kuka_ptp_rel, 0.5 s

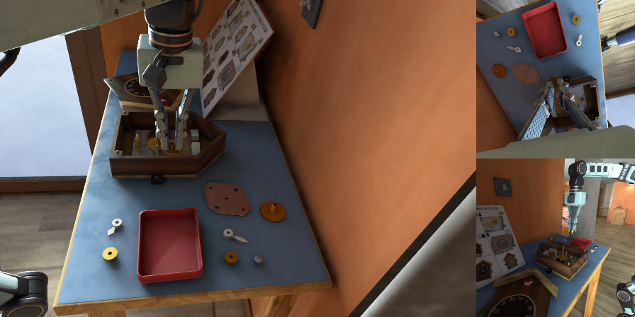R joints 40 68 86 102 -69 82 -19, 509 98 154, 0 0 -100, -98 18 0, 11. Torso joints 363. Camera 426 -377 540, 32 68 -66, 94 -32 13

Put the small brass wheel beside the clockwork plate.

PTP_REL {A1 -0.17, A2 5.40, A3 -7.18, A4 2.11, A5 -7.13, A6 -6.30, A7 1.24}
GRIP(0.0)
